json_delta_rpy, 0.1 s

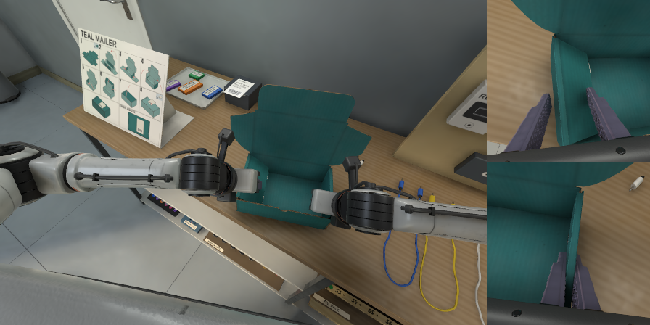R 450 -165 23, 50 -3 -86, -5 -100 0, 9. L 451 57 56, 50 -23 -84, -4 -97 24, 56. Base. Head 10 52. Camera 143 13 553, 61 11 -79, 17 -98 0

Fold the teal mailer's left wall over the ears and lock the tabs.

{"right": {"grip": 0.00}, "left": {"position": {"x": 0.0, "y": 0.7, "z": -5.3}, "rotation": {"roll": 3.7, "pitch": -0.1, "yaw": 0.0}}}
